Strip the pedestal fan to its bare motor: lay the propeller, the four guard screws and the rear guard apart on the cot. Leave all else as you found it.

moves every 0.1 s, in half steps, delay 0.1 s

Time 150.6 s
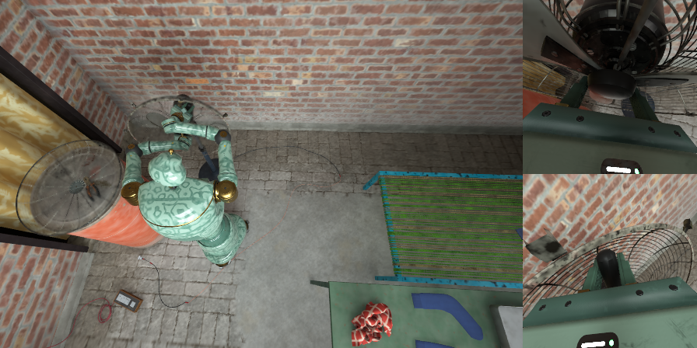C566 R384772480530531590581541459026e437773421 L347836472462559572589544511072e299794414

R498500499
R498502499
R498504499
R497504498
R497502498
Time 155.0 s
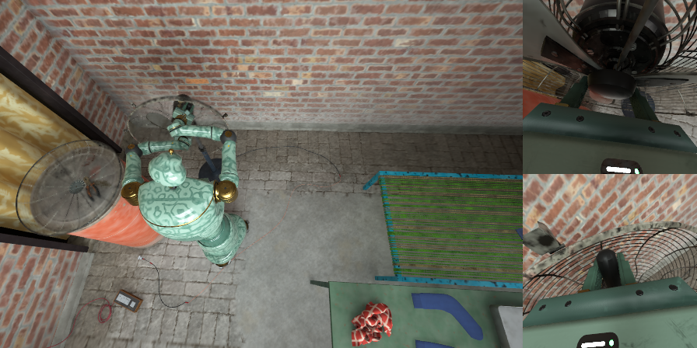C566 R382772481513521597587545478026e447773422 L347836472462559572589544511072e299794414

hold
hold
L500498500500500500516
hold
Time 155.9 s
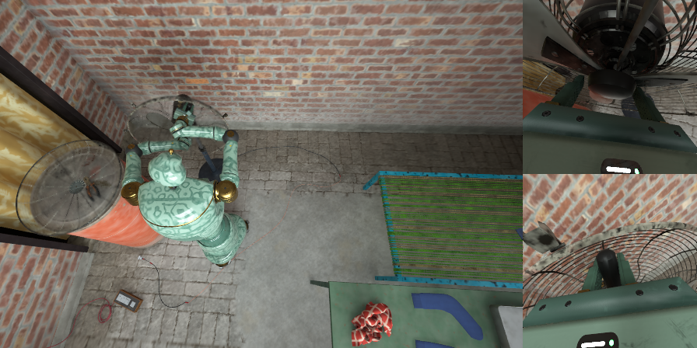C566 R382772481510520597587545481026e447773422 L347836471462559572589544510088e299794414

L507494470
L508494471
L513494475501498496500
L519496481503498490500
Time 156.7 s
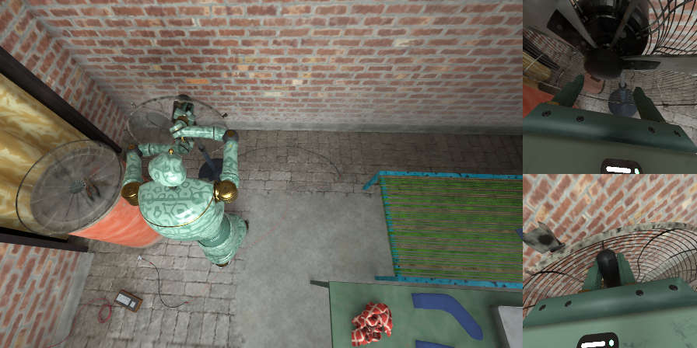C566 R382772481510520597587545481026e447773422 L356835463474562574596523514088e299796413

R498502499500496500500 L541502498509498464500
L541502498510498463500
L538502498510498463500
R496500499 L538500498510498463500
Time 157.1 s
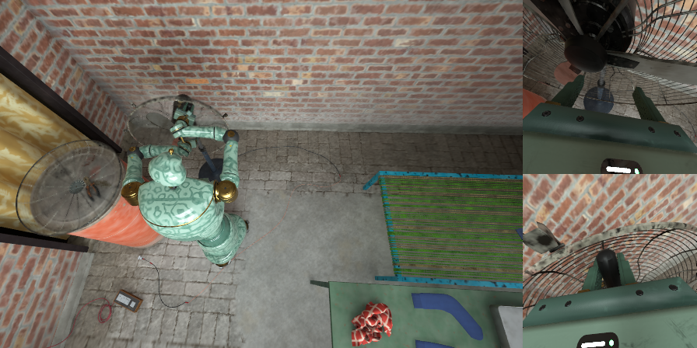C566 R382772481510520597587546482026e448773422 L364835462488562578599499516088e299799412

L541500498510500463500
L541502498509500464500
L538500498509498464500
L538500498510498463500
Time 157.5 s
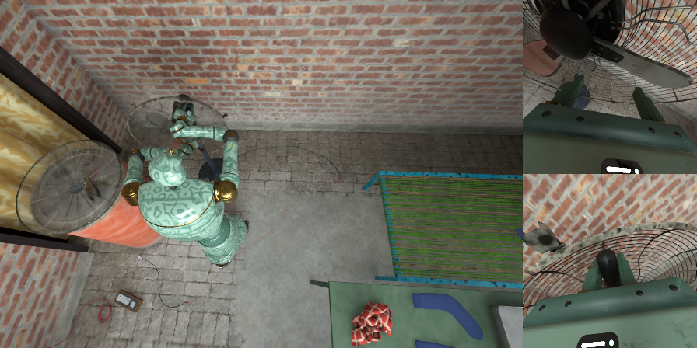C566 R382772481510520597587545482026e448773422 L374835462505557582593467516088e299805411

L538500498510498463500
L538498498509498464500
L538498498509498464500
L538498498510498463500
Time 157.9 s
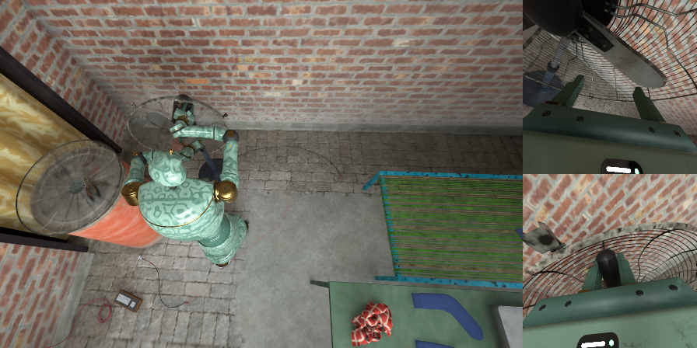C566 R382772481510520597587545482026e448773422 L382835462518548586580442515088e300810408

L538498498510498463500
L540498497510498463500e511524491
L538498498511498464500
L537496497510498465500
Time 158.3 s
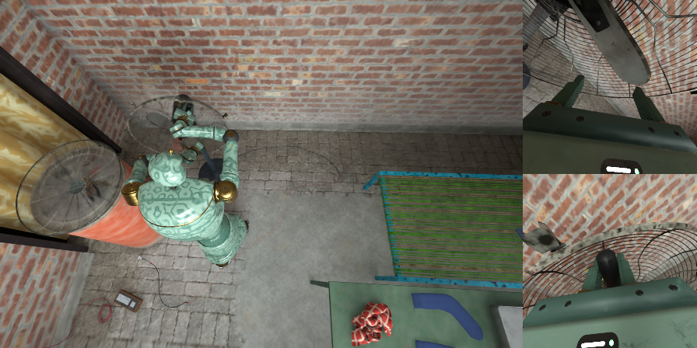C566 R382772481510520597587545482026e448773422 L390835462527536589563423512088e302815407

L538496495509500464500
L537496497510498463500
L537496497510498463500
L534496498510498463500
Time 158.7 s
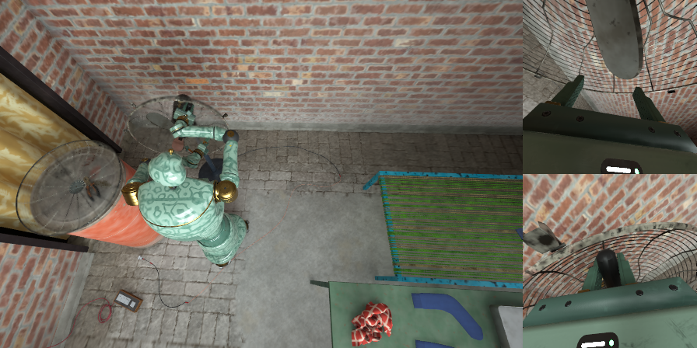C566 R382772481510520597587545482026e448773422 L399834462535519592537407506088e308824403

L528492498510498463500
L522488496509498464500e518522489
L508478496509500464500
L492468497507502463500
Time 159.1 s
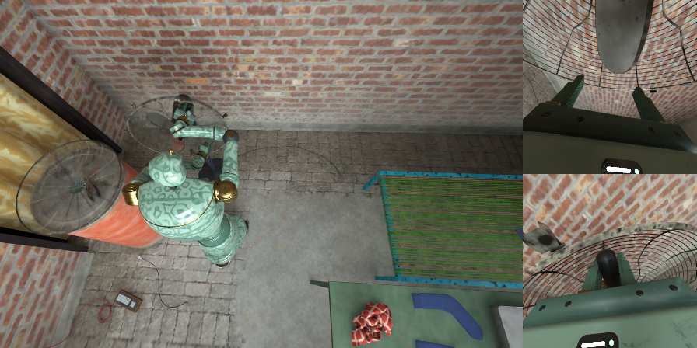C566 R382772481510520597587546482026e448773422 L403832461537505593513401501088e312828400

L475456497504504464500
L461448496501508464500
L448440497501510464500
L438432497503508462500e435480487
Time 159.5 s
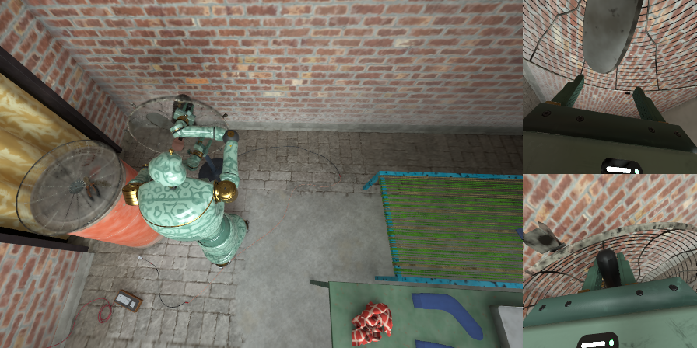C566 R382772481510520597587545482026e448773422 L396821460541491591483402498088e302829397

L435430497503508462500
L435430497501508464500
L434430499501508464500
L434428499503508462500
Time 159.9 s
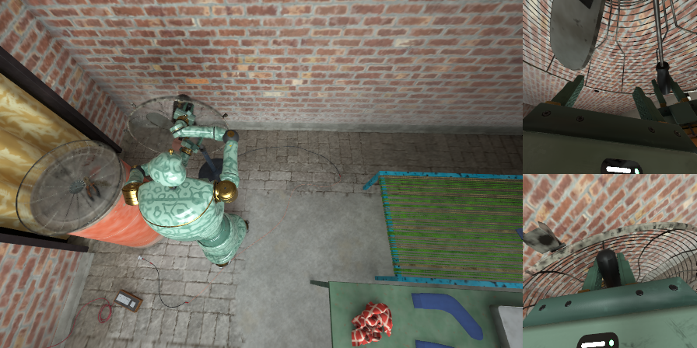C566 R382772481510520597587545482026e448773422 L381806460542479588456410499088e289825393

L434430499503508462500
L440434501501508464500e456482478
L457442511503506472500e473480493
L478454524503504482500e493486507
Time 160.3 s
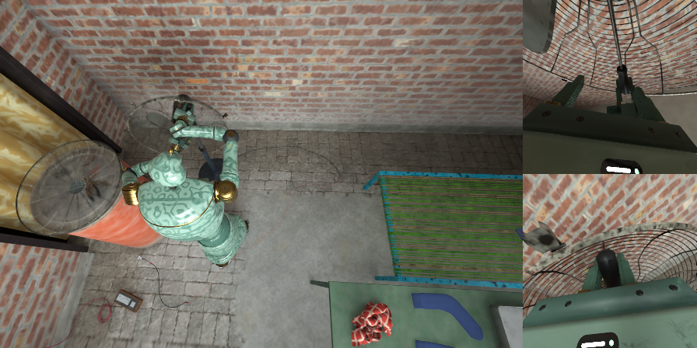C566 R382772481510520597587545482026e448773422 L369791460541467585435424501088e280821389

L500468534
L513478539500500497500
L513486527
hold
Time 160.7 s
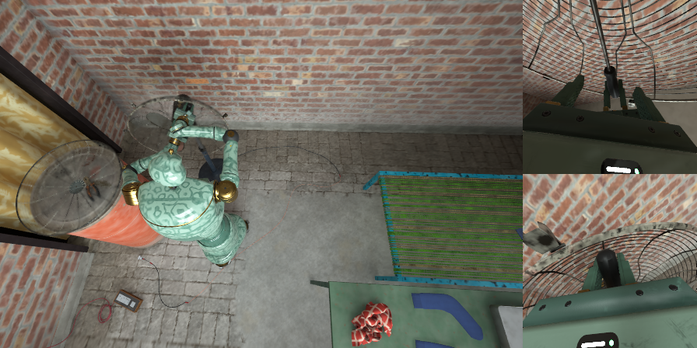C566 R382772481510520597587546482026e448773422 L370786467540465584432427502088e283819393

hold
hold
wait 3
L497500500
hold
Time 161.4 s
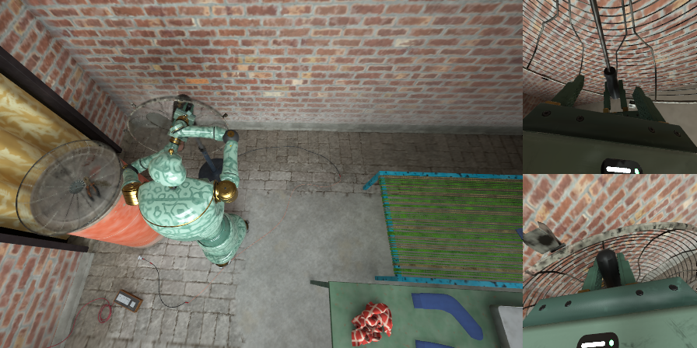C566 R382772481510520597587545482026e448773422 L370786467540465585432426502088e283819393

L497500500
hold
hold
hold
L505490511500500500464
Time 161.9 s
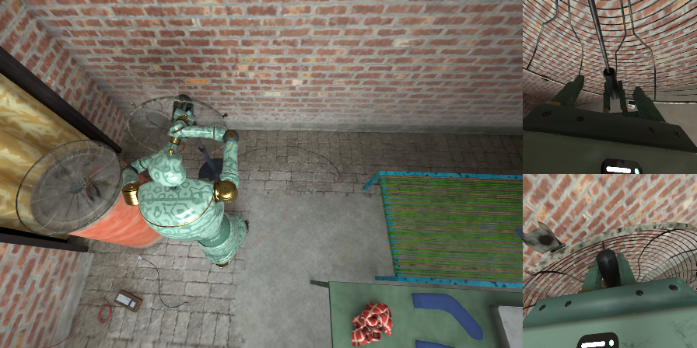C566 R382772481510520597587545482026e448773422 L370786468540465585432426502088e283819393

L511482523
L513480527
L513482527
L511486525
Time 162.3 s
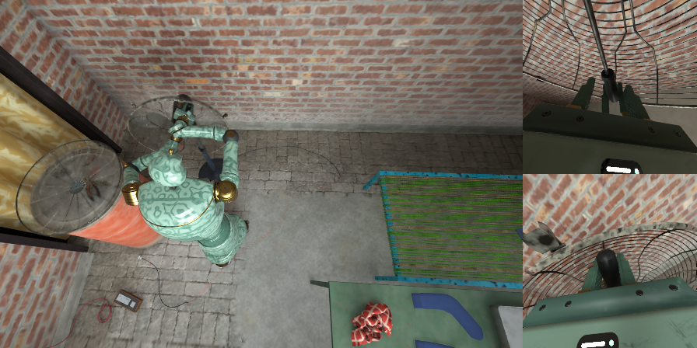C566 R382772481510520597587545482026e448773422 L372783472540465585432426502052e287817397

L512488524
L512490524e513486519
L511490523
L505494514
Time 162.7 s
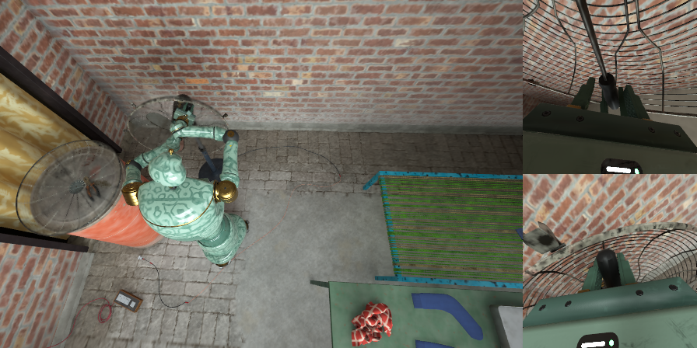C566 R382772481510520597587545482026e448773422 L375781477540465584432427502052e289816400

hold
hold
L502496504500500500492
L506496509
